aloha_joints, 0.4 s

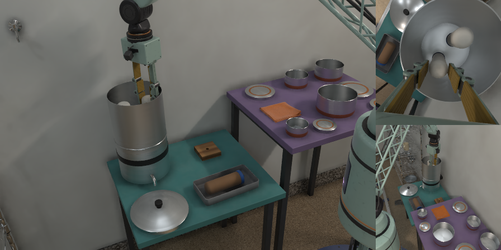R joints -1 46 93 0 42 -78, 870 13 320, 0 0 -100, 98 -19 0, 56. Torso joints 152. Base. Camera 111 1046 983, 42 -74 -53, -88 -47 -6
[-0.016, 0.799, 1.620, -0.003, 0.727, -1.360, 0.32, 0.152, 0.000, 0.000, 0.000]

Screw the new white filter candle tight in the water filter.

[-0.015, 0.810, 1.624, 0.001, 0.710, -1.638, 0.09, 0.152, 0.000, 0.000, 0.000]
